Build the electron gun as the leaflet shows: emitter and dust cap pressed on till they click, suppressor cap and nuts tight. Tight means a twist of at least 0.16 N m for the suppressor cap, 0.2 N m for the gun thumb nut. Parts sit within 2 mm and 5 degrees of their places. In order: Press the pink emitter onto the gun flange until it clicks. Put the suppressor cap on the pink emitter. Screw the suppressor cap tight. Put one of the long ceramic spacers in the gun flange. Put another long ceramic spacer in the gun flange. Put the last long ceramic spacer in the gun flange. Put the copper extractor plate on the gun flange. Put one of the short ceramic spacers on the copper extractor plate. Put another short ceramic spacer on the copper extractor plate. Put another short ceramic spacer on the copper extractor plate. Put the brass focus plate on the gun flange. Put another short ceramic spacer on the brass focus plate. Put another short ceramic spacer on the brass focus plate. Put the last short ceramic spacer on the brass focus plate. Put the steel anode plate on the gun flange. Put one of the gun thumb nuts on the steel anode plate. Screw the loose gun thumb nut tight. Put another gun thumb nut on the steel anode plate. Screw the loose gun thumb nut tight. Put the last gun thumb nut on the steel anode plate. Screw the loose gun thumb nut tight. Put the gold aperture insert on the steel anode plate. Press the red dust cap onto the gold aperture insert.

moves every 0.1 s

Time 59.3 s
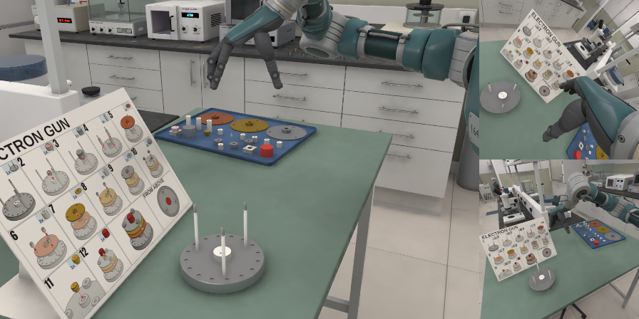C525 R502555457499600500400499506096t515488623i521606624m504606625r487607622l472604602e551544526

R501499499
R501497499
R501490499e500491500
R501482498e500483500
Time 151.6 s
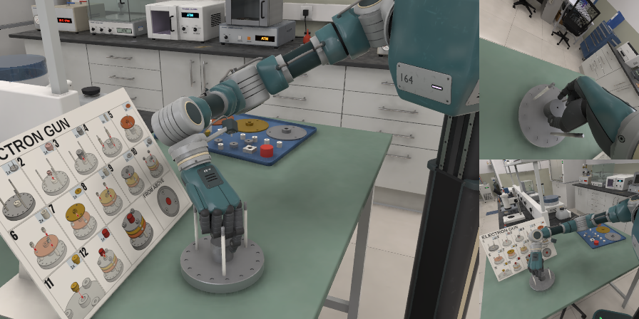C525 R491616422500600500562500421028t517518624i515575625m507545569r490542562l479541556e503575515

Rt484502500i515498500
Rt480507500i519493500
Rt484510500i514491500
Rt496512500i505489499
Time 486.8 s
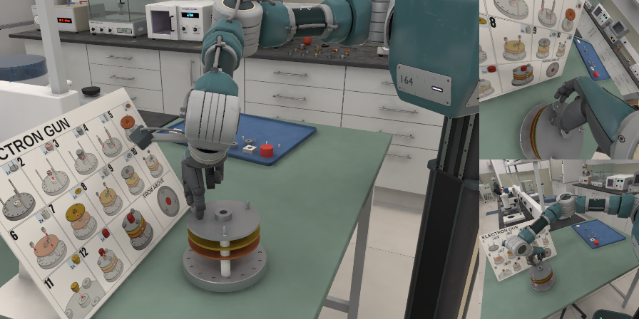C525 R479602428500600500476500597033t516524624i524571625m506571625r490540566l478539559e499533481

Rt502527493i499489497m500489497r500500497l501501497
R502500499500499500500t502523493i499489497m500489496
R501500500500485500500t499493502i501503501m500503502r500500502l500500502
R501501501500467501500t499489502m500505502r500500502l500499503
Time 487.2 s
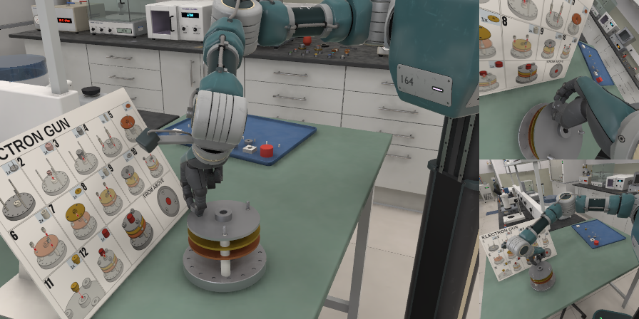C525 R479603428500600500460500592020t517531623i524566624m506567624r490540564l479539558e498533482

R501501501500457501500t498487503i501505502r500500502e494487520
R502502500500454500500t498490502i500502501m500504502r500500501
R502502499500454500500t497492501m500501501e494486527
R503502500500454500500m500499500
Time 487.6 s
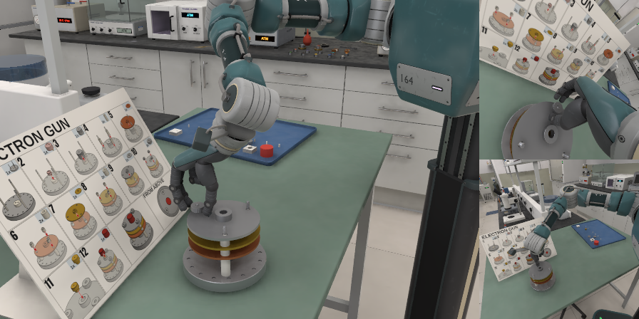C525 R478602428500600500411500547032t517523625i524570626m506571626r490540566l479539559e496526493

R503502500500453501500e495489534
R503502500500454501500t496495500
R504502500500469500500
R503502500500488500500
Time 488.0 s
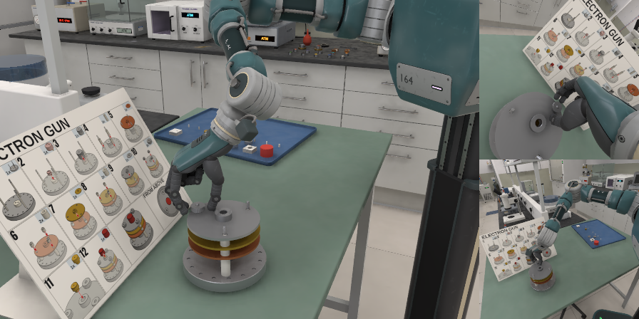C525 R479603429500600500400500495033t515522624i524570626m506569626r490540566l479539559e494523506

hold
Rt498498501
Rt500499501i500497500m500498500
Rt501505500i500493500m500494500
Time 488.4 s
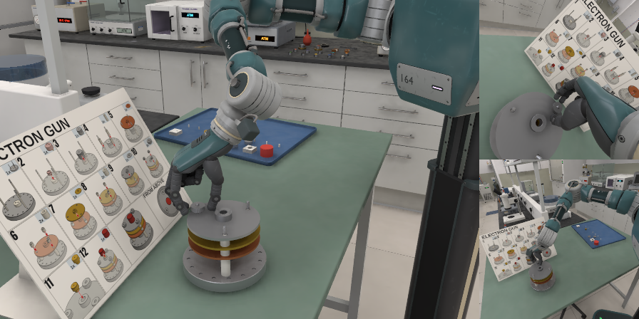C525 R479602428500600500400500494031t513523625i524568626m506569626r490540566l479539559e494523507

Rt502507500
R502502500i500493500m500494500
Rt501507499i500498499m500494499
Rt501507499m500499499
Rt501504499i499495499m500498499
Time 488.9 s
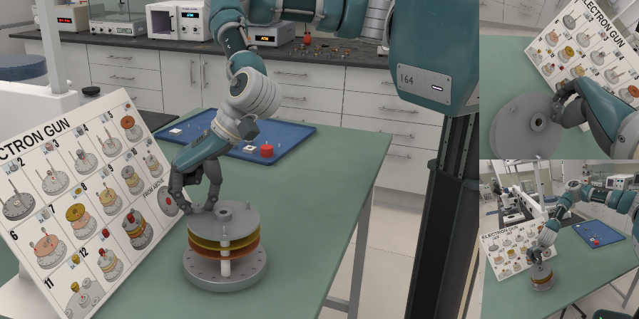C525 R479603428500600500400500494020t515528625i524563625m506563626r490540566l479539559e494523507

Rt501510498i499493499m500495498r500500498l500500499
Ri499493499m500493498r500500497l500501498
Rt501511497i499493498
Rt501513497i499493498m500493498r500500497l501501498
Rt501514496i499492498m500493497r500501498l501500498
hold
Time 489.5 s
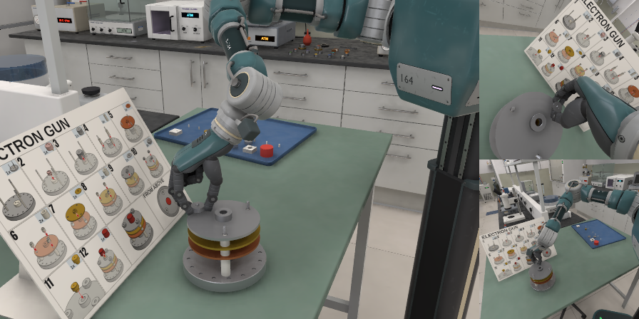C525 R479603428500600500400500494017t515529625i524561626m507562626r490541562l479540556e494523507

Rt501516495i498492497m499492496r500501498l500500498
R502502499501511500500t502517495i498491497e501500488
R502502499501523500500t502518495m499491497
R502502500500520500500t503519494i498490497m500491496r500500499l500501499
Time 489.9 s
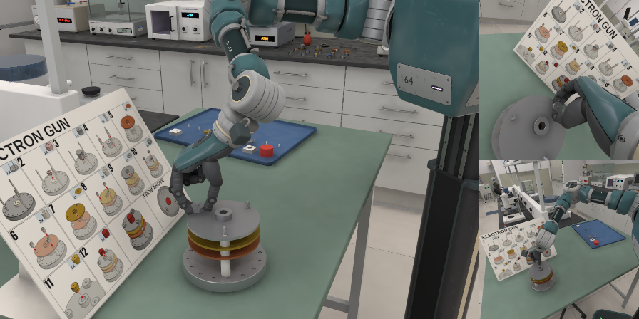C525 R479602428499600500401499514017t512530624i524560625m506562626r490541560l479540555e494523502

R502502500500510499500t505520494m500489496r500501499
R502502501t507521494i498490497m500488495r500501498
Rt507522493m499487495l500500499
Rt506523492i498490496m499487494
R502502501501511500500
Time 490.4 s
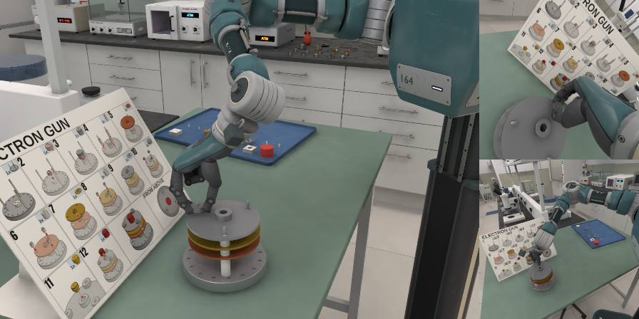C525 R479602428500600500402500518016t514530624i524559625m507562626r490542559l478541553e494523501

R502502501501523500500t505525491i498488496m499486494r500500499l501500499e503505479
R502502501500520500500
R502502501500510500500t507526490i498488495m498484492l500501499
Rt508527489m498483492r500501499
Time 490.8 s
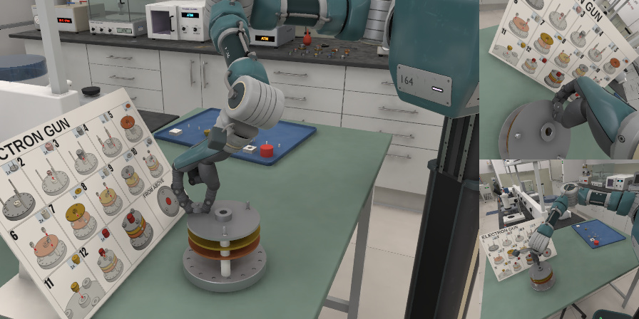C525 R479602428499600499408500540015t512531624i524557625m507563626r490542558l479541552e495525495

Rt509528489m498482492l500501499
Rt509529488i497489495r500501499
R503502502501509499500
R502502502501519499500
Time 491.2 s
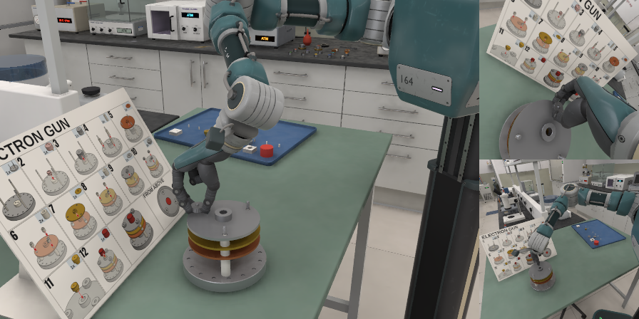C525 R479603428500600500410500544014t513531624i524558625m505563626r490543557l478542552e495525494

R502502501501517500500i497487495m500482491r499500499
hold
R503502502
hold
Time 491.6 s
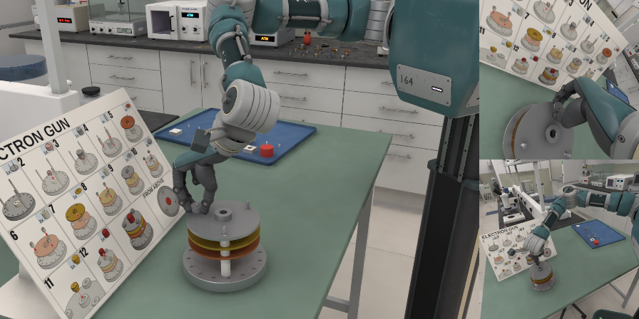C525 R479603428499600500417500556014t513531624i523558625m506563626r489543556l478542551e496527492

R503502502500502500500
R503502502500513499500
R503502502501525499500
R503502501501521500500e504506484
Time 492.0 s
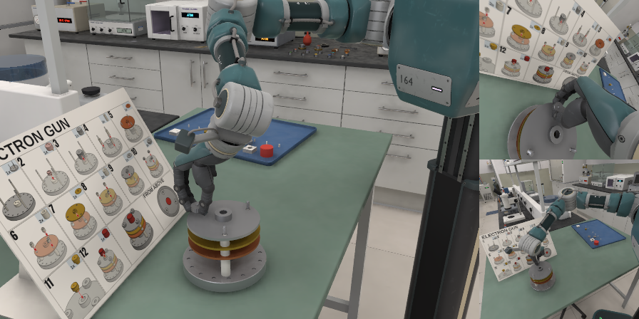C525 R478602428500600500431500572014t512531624i523557625m507564626r489543556l478542551e496529489

Rt509529488m499481491l500500499
hold
R504502502500502499500
Rt511529488m497480490
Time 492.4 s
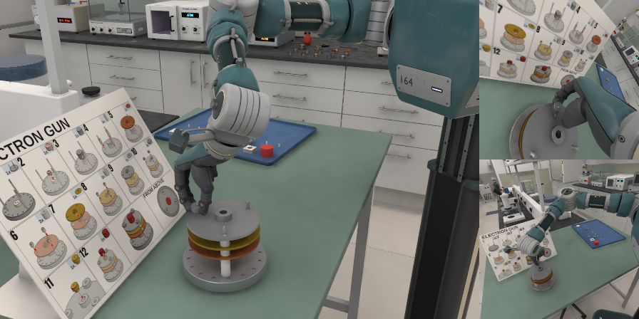C525 R478602428500600499434500575014t512531624i523557625m509563626r489543556l478542551e497528488

R504502501501502499500
R504502501501512500500
R504502501500524500500
R504502501500521499500t512529488m496479490
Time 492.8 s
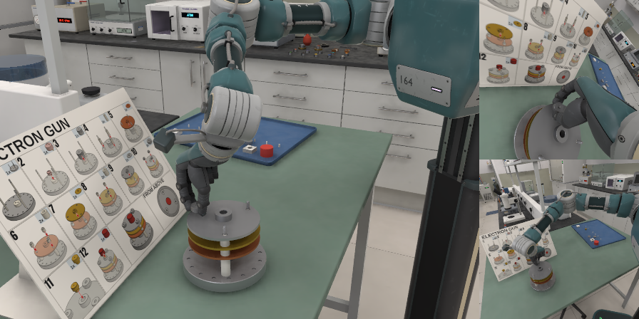C525 R478602428499600499450500587014t511531624i523556624m510564626r489543556l478542551e497530485

R504502501501510499500
Rt515530488i498490496m495477489
hold
R502499500500500500500
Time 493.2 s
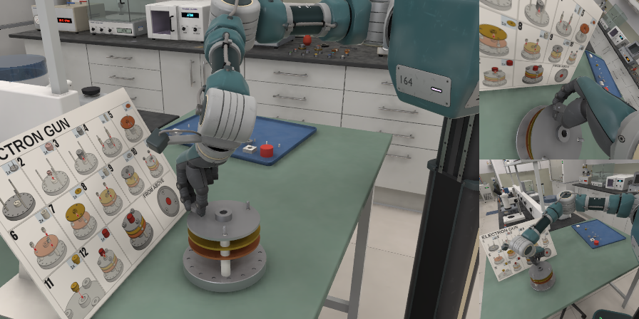C525 R478602428499600500453499588014t511531624i523556624m508565626r489543556l478542551e498531484

Rt515530487m497479490
Rt516530487i498491496m497477488
Rt502522491m498477488
Rt493511495i498490496m498485493
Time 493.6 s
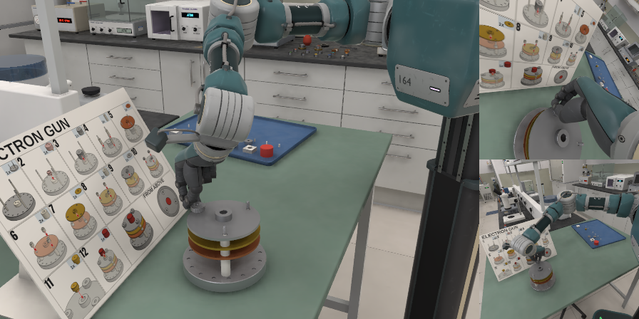C525 R477602430499600500453499588000t527550618i523554624m502554622r489543556l478542551e498531485

Rm502489496
hold
Rt496509495m501488495
Rt495504497i499491497m500491496r500500501l500500501
Rt492490502i500502500m501501499r500500503
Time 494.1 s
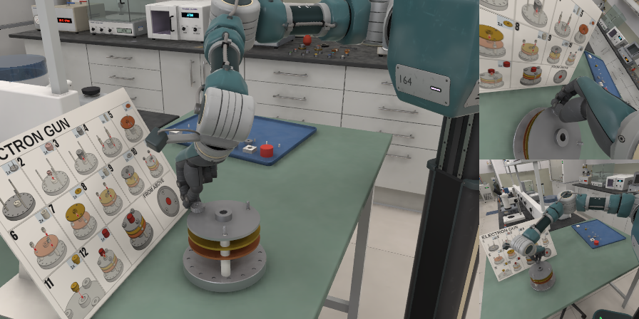C525 R477602430499600501453499588000t527551617i522556625m505556624r489543556l478542551e498531484

Rt490474505i501513502m501512501r500498508l501498505
Rt490470506i501516502m501514501r501498508l501498506
Rt488466507m501514501l501499504
Rt487473504m500506501r500499503l500500502
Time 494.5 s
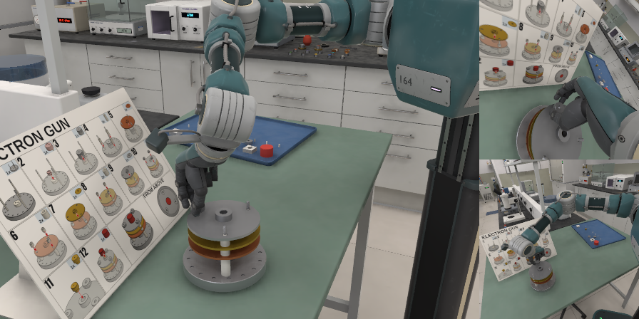C525 R478602427499600500453499588030t518525623i523571627m506569625r490541564l478540556e498531483

Rt495492501i500501499l500500502
Rt500503500m500499500r500500501
Rt502507500
Ri501499500l501500501
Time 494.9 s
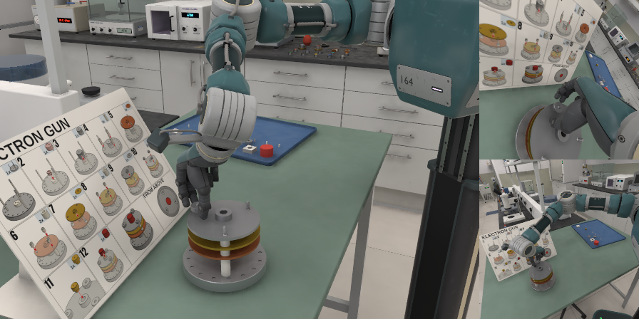C525 R478602428499600500453500588037t514520623i523572626m506571625r490540566l478540558e498531484

Rt501503501
hold
Rt500499500i500498499l500499501
R502500500500489500500t500499500
R503501501500470499500t501506499i499495499m500497499r500500499l500499500
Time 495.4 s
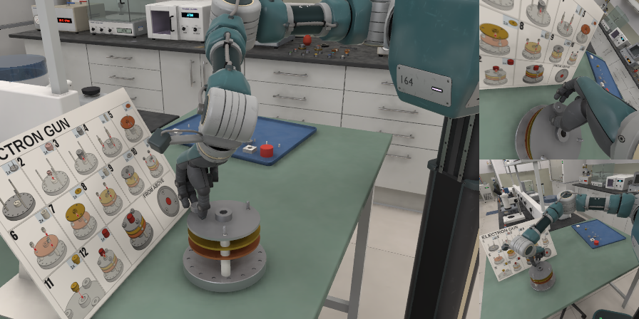C525 R478602428499600500447500585034t515522624i524569625m506571625r490540566l479539559e498531485

R504500502500457500500t501516497i499492499m500492498r500500497l500500498e494485524
R503499501500453501500t502526493i499488497m499488496l501500497
R502499500500453500500t502525492i499489497m499488496r500500497
R501498500500454500500t498492502i501507501m500506502r500500502l500500502e495489536
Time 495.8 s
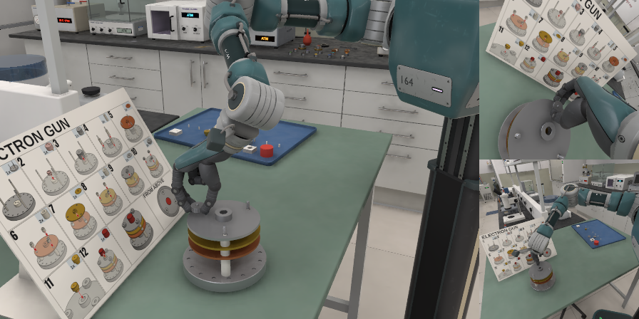C525 R479603428500600501406500533016t519533623i523563624m506563623r490540563l479539557e495525497

R500498500499453501500t495489503i501508502m501508503l500500502
R500498500499453501500t492487502i501509501m501509503e498493541
R501499500499453500500t496494501i500503501m501504501l500500501
R502500499499453500500t499499500i500499500m500499500e502496537
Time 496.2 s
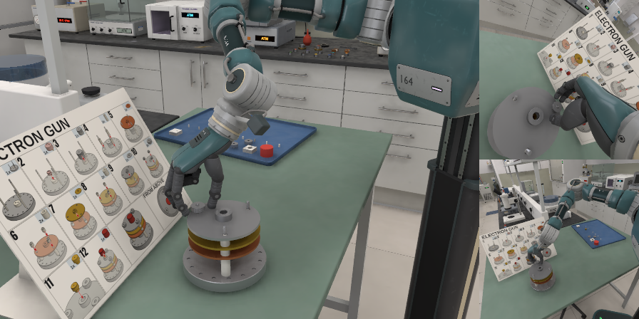C525 R479603429500600501407501464035t514521625i524571626m506571626r490540565l479539559e494522514

R501500499499465501500t501502500
R502500499499484500500t501503499i500497499
Rt501502499
hold
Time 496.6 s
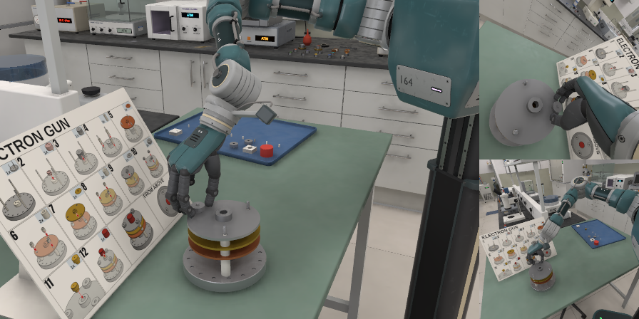C525 R479603428500600500423500436030t515524624i524569625m506569626r490540566l479539559e495521520

hold
hold
hold
Rt500504500i500496500m500494499
hold
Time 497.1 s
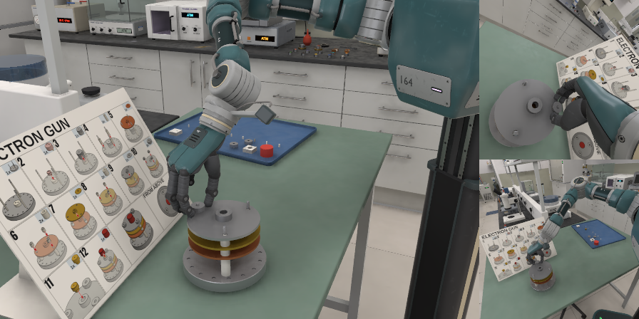C525 R479603428500600500423500437026t515526624i524567625m506567625r490540566l479539559e495521521

Ri500496500
Rt500503500i500496500m500495500
Rt500503500i500496500
Rt500499500i500496500m500501500
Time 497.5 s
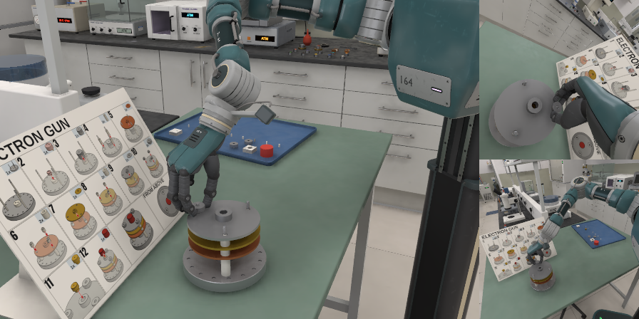C525 R479603428500600500423500437020t515528624i524562625m506563626r490540566l479539559e495521521

Ri500496500
Ri500495500
Rt500504499i499499499m500497499
Rt501513497i499496498m500493498r500500498l500501498
Rt501515496i498495497m500492497r500500497l501500497
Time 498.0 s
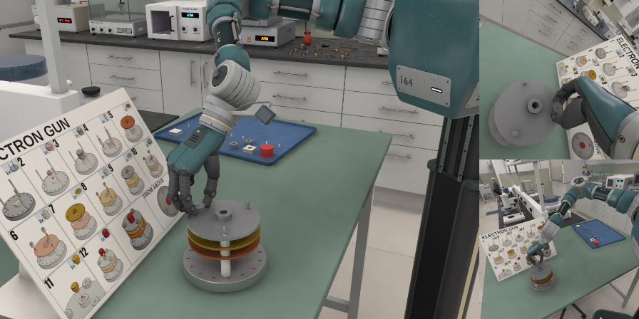C525 R479603428500600500423500437018t515529624i524560625m507563625r490540565l478539559e495521521

Rt501515496i499493498l501501497
Rt502517495i499492497m499491497r500500497l501501497
Rt502520494i498490497m499490496r500500497
Ri498491497l500500498
Ri498490497m500490496r499500497l500500498
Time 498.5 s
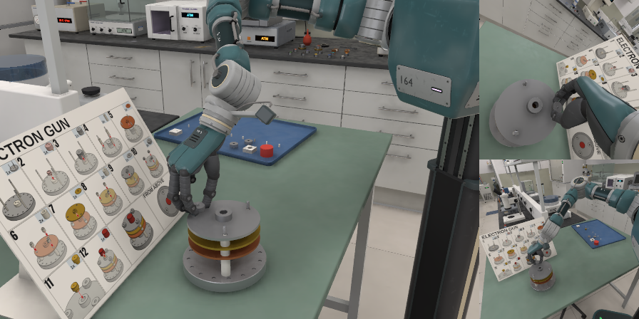C525 R479603428500600500423500437016t515530624i523560625m506562625r491540560l479540555e495521521

Rt502520493l500500498
R501499500500506501500
R501500500500519500500r500501498l500501498
R501500499500522500500
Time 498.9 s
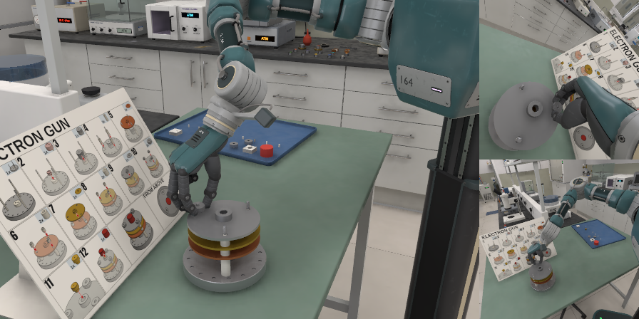C525 R479603428500600499413500451016t513530624i524559625m507562625r490541558l478541552e494522519

R501500500501513500500
Rt506523492i498490496m499488495r500501499l500501499
Rt508526491i498489496m499486494
Rt509529489i497488495m499485493r500501499
R500499500500504500500r500501499
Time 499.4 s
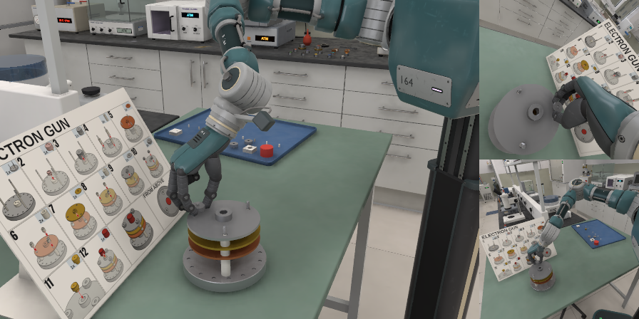C525 R479603428500600500410500457015t512531624i525558625m507562625r490542557l478542551e494522516

R500499500500511500500
R501500500500512500500e500498488
R501500501500507500500t511529488m498484493
hold
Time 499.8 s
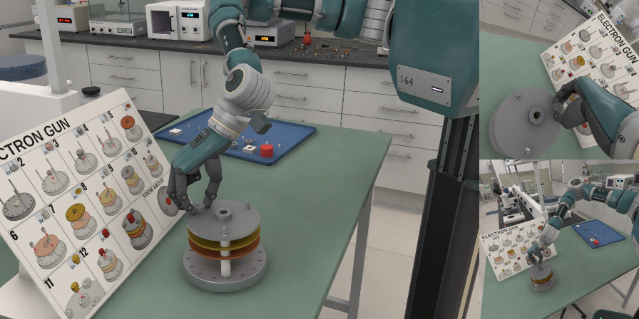C525 R479603428500600499405500468015t509531623i524558624m507563625r490543556l478542551e494521513

hold
R500499501501508500500t514529488
R500499501501514500500
R500500501501510501500
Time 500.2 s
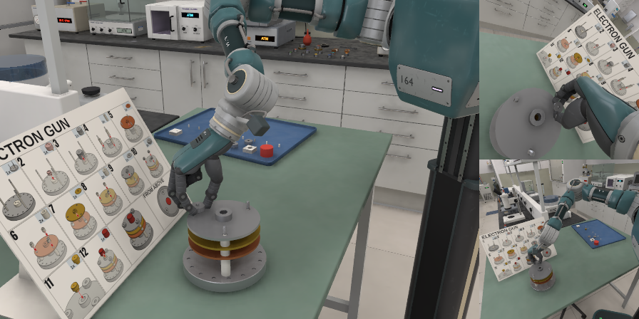C525 R479603428500600500403500477015t509531623i524558625m505563625r490543556l478542551e494522510

hold
R500500502500502500500t516529488i497488495m500484492
hold
R501500500500500500500
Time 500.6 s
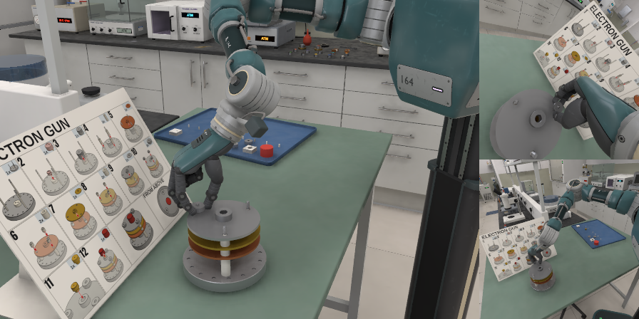C525 R479603428500600499402500480013t516532624i524558624m505563625r490543556l478542551e494522510

hold
Rt496524490i498488496m500484494
Rt492512495
R505499502
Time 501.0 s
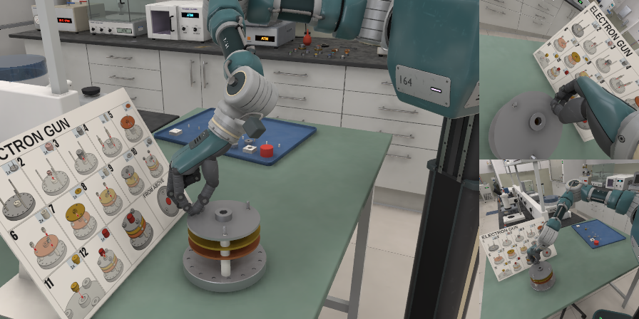C525 R478603427500600499402499480000t527548618i524556624m505559624r490543556l478542551e494522510

Rt495512495i497487495m500486494
Rt495508497i498490496m501488495r500500501l500499501
Rt493493502i499501499m501499498r500498503l501498503
Rt490478505i501512501m501509500r500498506l500499505
Rt490474505i500515501m500511500l501498507
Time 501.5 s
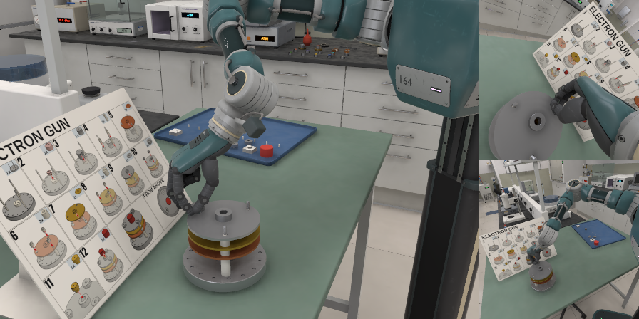C525 R478602427499600499402499481000t527547618i523559624m506561625r490541559l478540554e494522510

Rt488471506m501512501
Rt486473504m501506501r500500502
Rt492490501m500501500r500500502l500500502
Rt498501500m500499500r500500502l500500501
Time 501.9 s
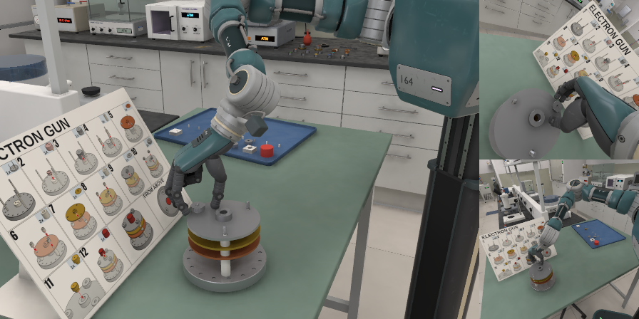C525 R479603429500600500402500481040t513517624i524571626m507571626r490540563l479539559e494522510

Rt501506500i500499500r500500502
Rt503507500r500500502
Rt502505500
Rt502504500
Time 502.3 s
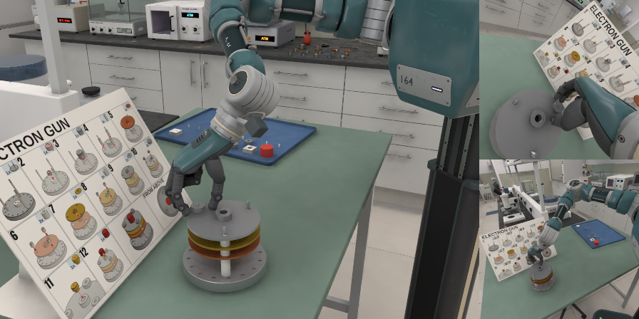C525 R479603428500600500402500480033t515523624i524570626m506570625r490540565l479539560e494522510

hold
R501491501
R500477502500501500500
R501472510500498500500t500499500
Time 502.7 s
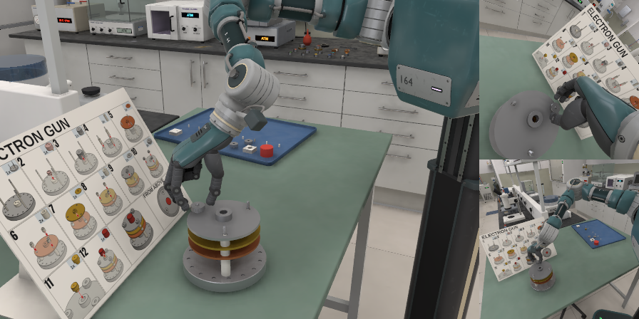C525 R479598428500600500402500481030t516525624i524570626m506570625r490540566l479539560e494520511

R504479523501493500500
R505488536500488500500t499498500e506492548
R506495547500484500500e511496561
R507499552500482500500e517502569
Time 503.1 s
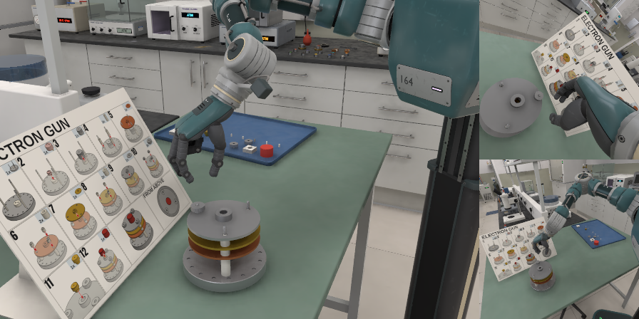C525 R481592443500600500406500465032t515523624i524570626m506570625r490540566l479539560e498516531

R508500553500482500500e524507572
R508499553500482501500e531511570
R508499552500482500500e538521570
R508500552501482500500e545528567
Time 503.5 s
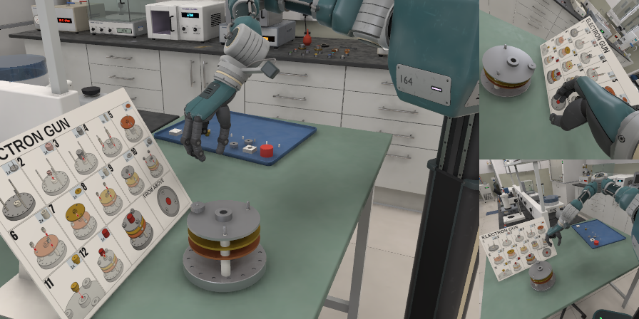C525 R484592467500600500420500440032t515523624i524570626m506570625r490540566l479539560e511522562

R507500553501482500500
R507499553500481501500
R507499553500481501500
R507500553501482500500
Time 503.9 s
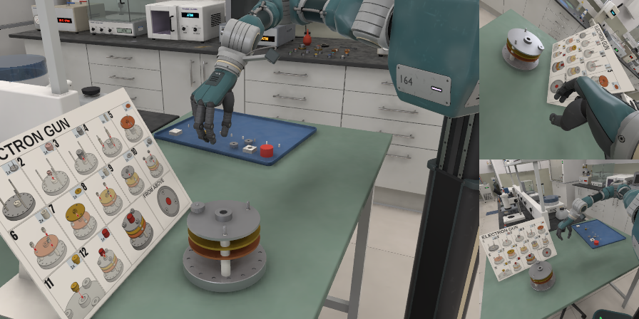C525 R487592490500600499439499421032t515523624i524570626m506570625r490540566l479539560e535535585

R507500554501482500500
R507500553501482500500
R507500554501481500500
R507500554501481500500
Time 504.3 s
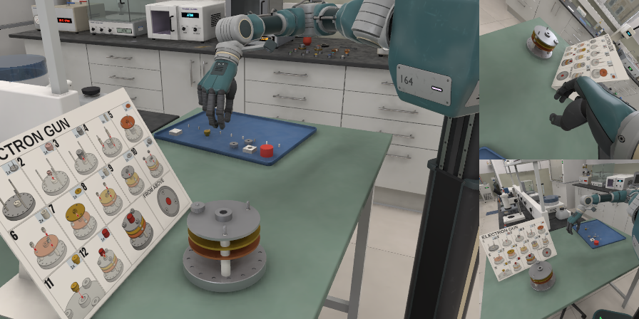C525 R490592514500600499463499407032t515523624i524570626m506570625r490540566l479539560e556545593

R507500553501481500500
R507501550502481500500
R506502547502481499500e510506501
R505503540501481499500e501505499
